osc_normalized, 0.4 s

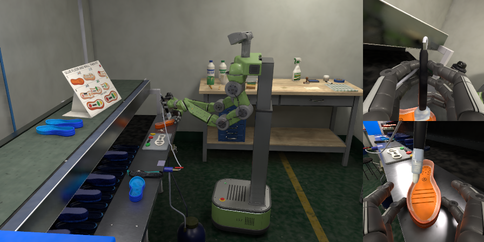R 612 -77 31, 36 87 -35, 92 -39 0, 111, tips 18 -65 146, 18 62 147, -18 42 146, -18 -41 147. L 641 -19 202, 81 -58 -8, -53 -79 32, 9, tips 18 12 145, 18 -13 145, -18 -14 146, -18 13 146. Base. Camera -47 2258 869, 22 -92 -33, -97 -23 -1

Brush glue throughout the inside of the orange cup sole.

[0.000, 0.000, 0.000, 0.000, 0.000, 0.000, -0.75, 0.000, 0.000, 0.000, 0.000, 0.000, 0.000, 0.000, 0.000, 0.000, 0.000, 0.000, 0.000, -0.115, -0.162, -0.136, -0.069, 0.039, -0.036, 1.00, 0.000, 0.000, 0.000, 0.000, 0.000, 0.000, 0.000, 0.000, 0.000, 0.000, 0.000, 0.000, 0.000, 0.000, 0.000]
